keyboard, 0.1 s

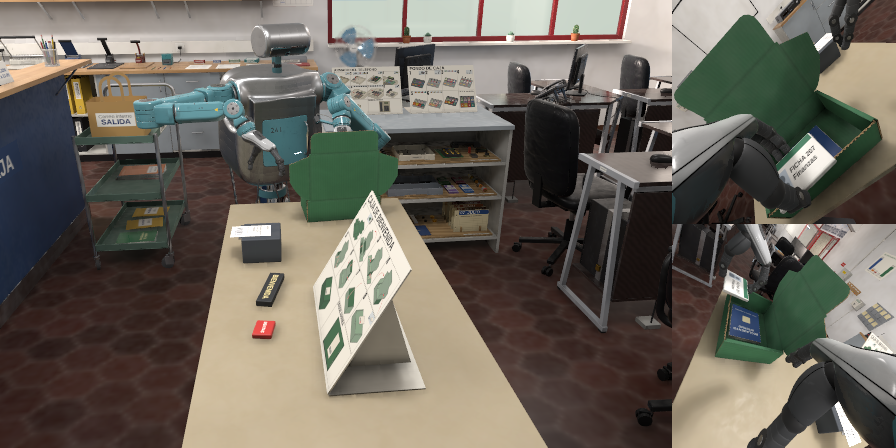R -238 555 1785, 0 100 0, 89 0 -46, 96, tips 15 -18 120, 21 110 122, 4 113 121. L 13 572 1892, 0 100 1, -16 -1 99, 53, tips 15 -6 124, 21 -74 126, 4 -73 125. Base. Camera 715, 0 39 92, 100 0 0

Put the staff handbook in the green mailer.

R> a1 L> a10 f7 s17 x15
